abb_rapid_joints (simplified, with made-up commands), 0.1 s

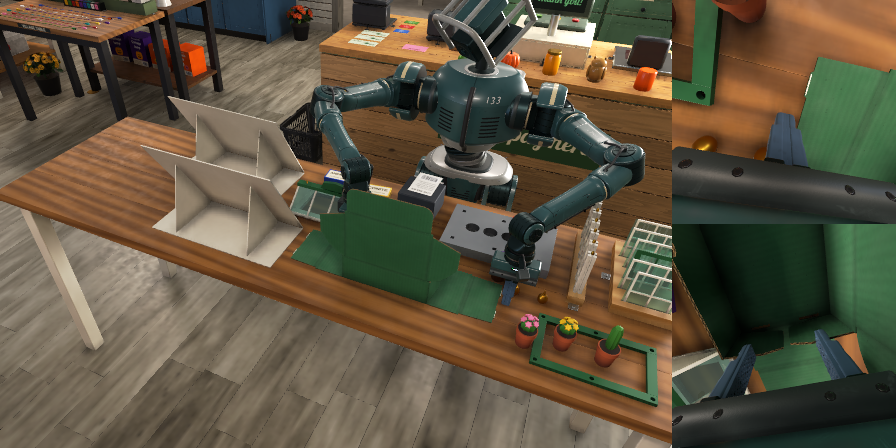R joints 100 31 -107 76 -78 80 -46, 552 -184 87, 0 1 -100, 100 -2 0, 71. L joints 96 39 -113 84 -90 66 45, 556 233 20, 15 1 -99, -1 -100 -1, 0. Torso joints 361. Base. Camera 1542 201 960, -72 -32 -62, -40 91 0
T_ROB_R: MoveAbsJ [100.3,31.2,-107.4,76.2,-78.1,80.2,-46.0], v10, fine, tool0;
T_ROB_R: g_MoveTo 71.4;
T_ROB_L: MoveAbsJ [96.1,39.1,-112.6,83.9,-89.7,66.1,44.5], v10, fine, tool0;
T_ROB_L: g_MoveTo 0.0;
Set_torso [360.7];
Set_base [0.0,0.0,0.0];

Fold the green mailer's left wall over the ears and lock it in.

T_ROB_R: MoveAbsJ [99.5,30.8,-107.6,75.1,-77.9,80.1,-46.7], v50, fine, tool0;
T_ROB_R: g_MoveTo 71.6;
T_ROB_L: MoveAbsJ [95.9,38.9,-112.6,83.2,-89.6,66.0,44.0], v30, fine, tool0;
Set_base [0.0,-0.1,0.0];
